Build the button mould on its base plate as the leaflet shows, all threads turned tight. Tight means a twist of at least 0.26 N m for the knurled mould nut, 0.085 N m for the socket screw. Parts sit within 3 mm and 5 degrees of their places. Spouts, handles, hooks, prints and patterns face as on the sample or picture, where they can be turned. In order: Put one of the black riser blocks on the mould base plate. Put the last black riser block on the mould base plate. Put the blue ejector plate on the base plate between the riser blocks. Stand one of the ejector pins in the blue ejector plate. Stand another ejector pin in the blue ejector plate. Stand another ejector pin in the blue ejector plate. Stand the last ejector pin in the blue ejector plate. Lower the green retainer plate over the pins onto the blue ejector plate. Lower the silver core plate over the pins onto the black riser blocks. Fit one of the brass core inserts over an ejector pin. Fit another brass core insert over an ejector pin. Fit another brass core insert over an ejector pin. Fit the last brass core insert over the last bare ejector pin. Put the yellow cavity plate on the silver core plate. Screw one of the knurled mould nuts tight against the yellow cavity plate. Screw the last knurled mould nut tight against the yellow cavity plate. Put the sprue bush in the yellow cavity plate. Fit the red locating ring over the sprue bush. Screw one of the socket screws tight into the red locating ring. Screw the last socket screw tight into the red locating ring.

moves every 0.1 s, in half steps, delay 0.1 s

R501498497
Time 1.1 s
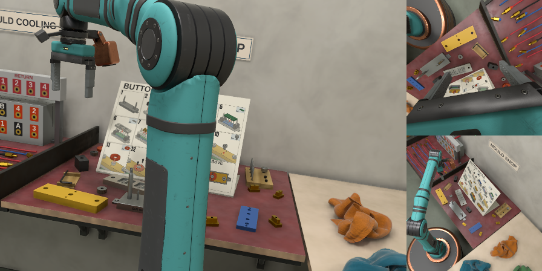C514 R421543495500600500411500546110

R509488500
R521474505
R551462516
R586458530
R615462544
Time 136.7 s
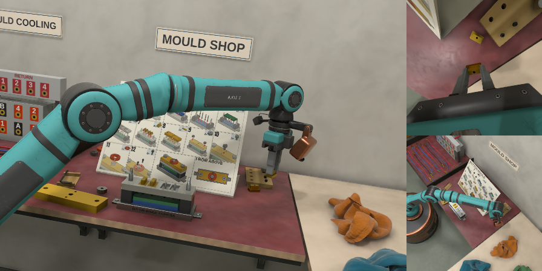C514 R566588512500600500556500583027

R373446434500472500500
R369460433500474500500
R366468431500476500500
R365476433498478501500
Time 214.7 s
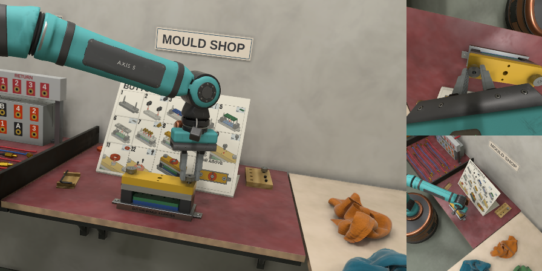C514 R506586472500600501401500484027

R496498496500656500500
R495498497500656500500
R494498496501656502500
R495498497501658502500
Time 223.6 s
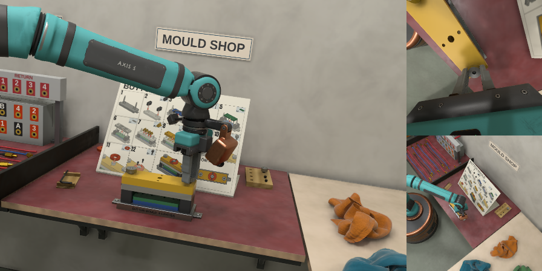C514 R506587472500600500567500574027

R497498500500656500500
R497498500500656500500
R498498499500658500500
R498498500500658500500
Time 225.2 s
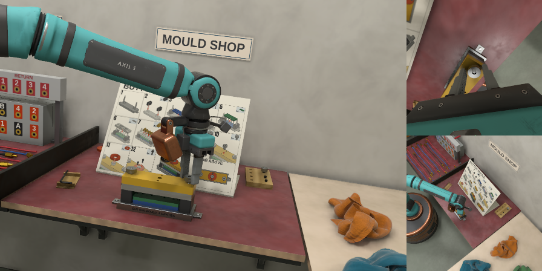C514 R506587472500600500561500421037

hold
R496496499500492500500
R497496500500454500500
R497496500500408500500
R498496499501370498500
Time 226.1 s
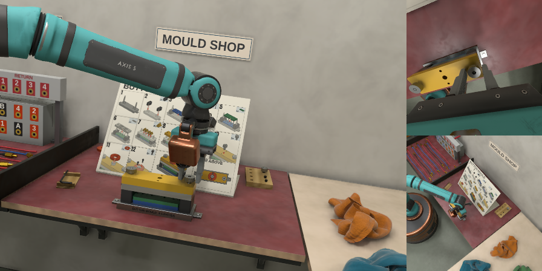C514 R506587472500600500600500495036

R498498500500342500500
R496498499500342500500
R496496498500342500500
R497496497500342500500
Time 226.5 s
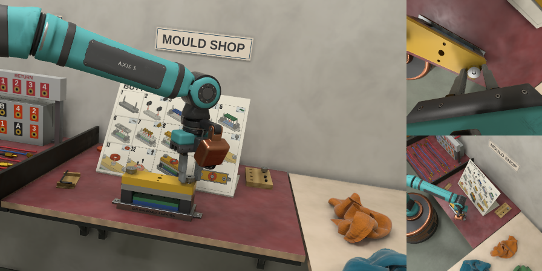C514 R506587472500600500577500563036

R497496500500344500500
R497498499502344499500
R498498501502344499500
R498498498502342500500
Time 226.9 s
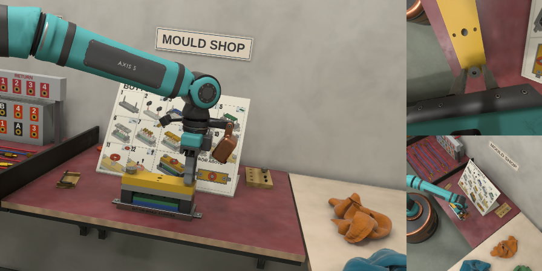C514 R506587472500600500506500600036

R498496500500342500500
R498496499500342500500
R498496499500342500500
R499498499500342500500
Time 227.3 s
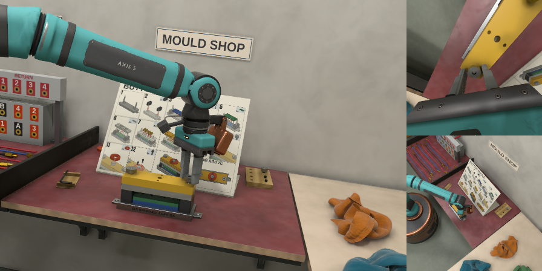C514 R506587472500600500430500571036

R497498499500342500500
R497498499500342500500
R496496499500342500500
R498496498500342500500
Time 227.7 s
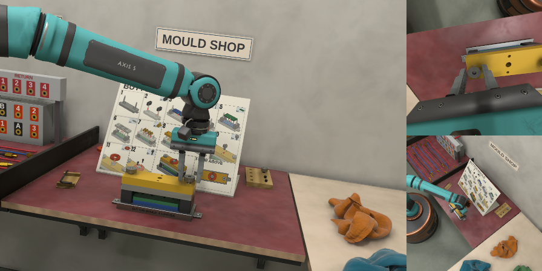C514 R506587472500600500401500485036

R498496500500344500500
R498498499500344500500
R497498500500342500500
R497498500500342500500
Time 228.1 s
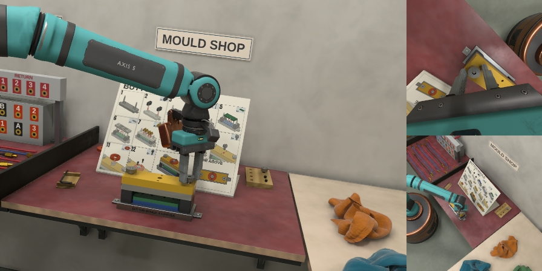C514 R506587472500600500436500423036

R497496499500350500500
R498496499500388500500
hold
hold
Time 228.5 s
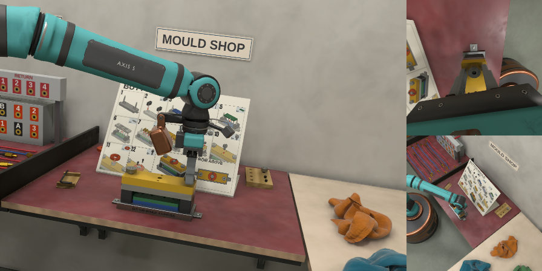C514 R506587472500600500514500401036

hold
hold
hold
R498498500500500500465
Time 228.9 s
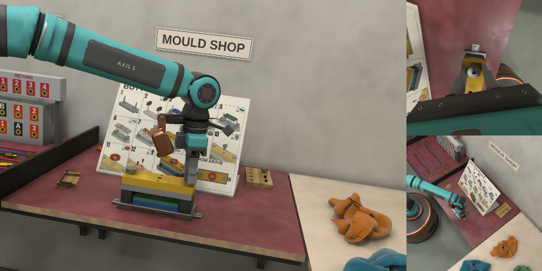C514 R506587472500600500521500402036

hold
hold
hold
R498498500500508500500
R498498500500546500500
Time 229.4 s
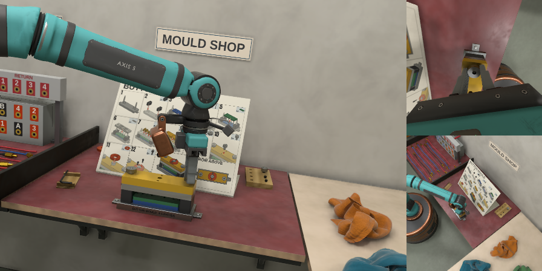C514 R506587472500600500521500402026

R498498500500590500500
R498498500500628500500
R498498498500648500500
R498498498500654500500
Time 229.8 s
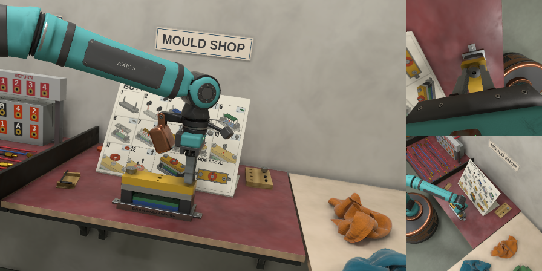C514 R506587472500600500467500406026

R497498499500656500500
R497498499500658500500
R497498500500658500500
R498498499500658500500
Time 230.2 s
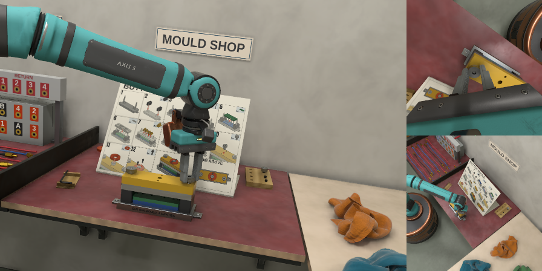C514 R506587472500600500408500461026

R498498499500658500500
R498498500500658500500
R498498498500658500500
R498498498500658500500
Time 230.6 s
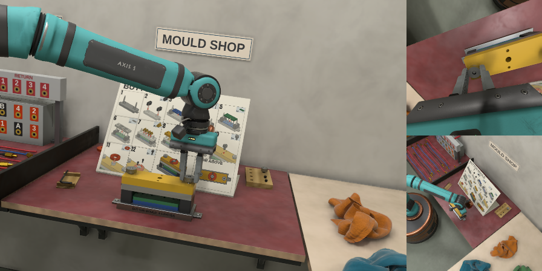C514 R506587472500600500405500532026

R497498499500658500500
R497498500500658500500
R498498499500658500500
R497498498500658500500
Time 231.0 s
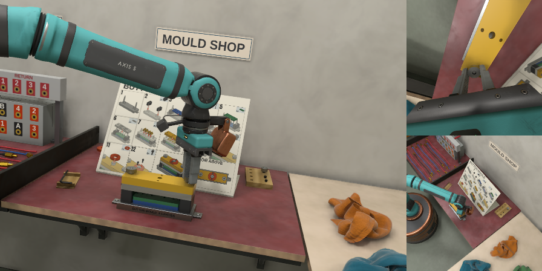C514 R506587472500600500460500592026

R496498499500658500500
R498498500500658500500
R498498498500658500500
R497498499500658500500
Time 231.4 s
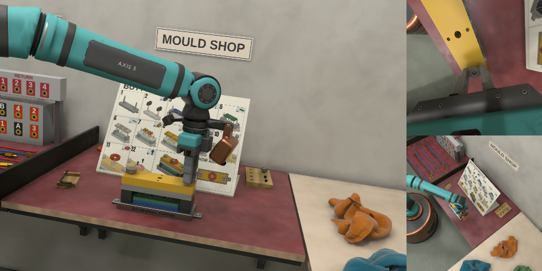C514 R506587472500600500551500586026

R497498499500658500500
R497498500500658500500
R498498499500656500500
R498498499500656500500
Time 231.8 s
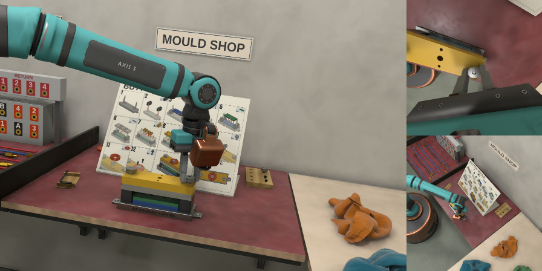C514 R506587472500600500595500530026

R498498500500658500500
R498498500500658500500
R498498498500650500500
R497498499500612500500
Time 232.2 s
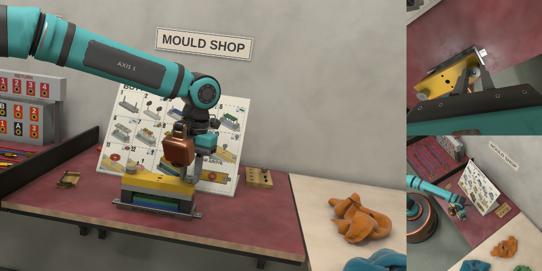C514 R506587472500600500587500450026

hold
hold
hold
hold
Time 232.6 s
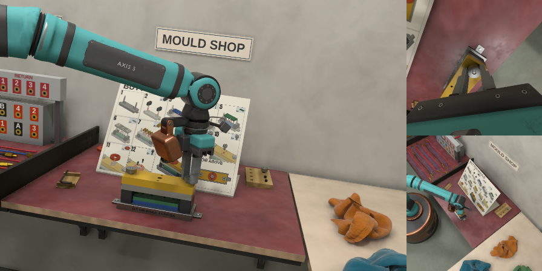C514 R506587472500600500562500422026

hold
R498498499500502500510
R498498499500500500509
hold
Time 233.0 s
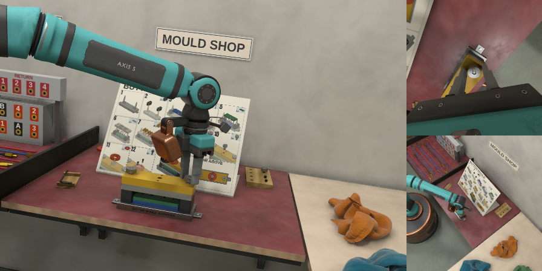C514 R506587472500600500561500421036

R497496500500500500500
R496496499500492500500
R497496500500454500500
R498496499500408500500
R498496499500372500500
